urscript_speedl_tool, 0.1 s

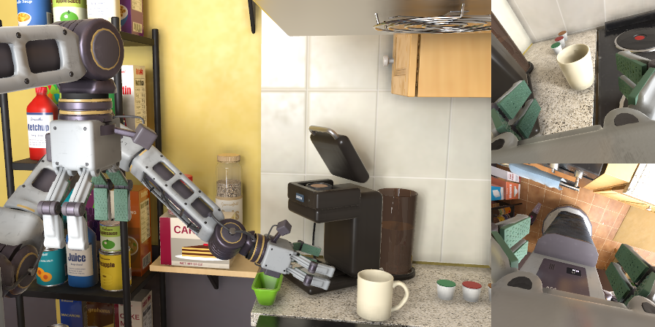R -199 192 621, 0 100 0, -17 0 -98, 112. L 177 414 1073, 94 32 9, 9 1 -100, 112. Camera 532, 0 16 99, 100 0 0

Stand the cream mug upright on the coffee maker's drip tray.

speedl(in_tool([0.000, 0.000, 0.000, 0.00, 0.00, 0.00]), a=5) # right
rq_move(0) # right
speedl(in_tool([-0.019, 0.012, 0.091, 0.08, -0.01, -0.04]), a=5) # left
rq_move(0) # left
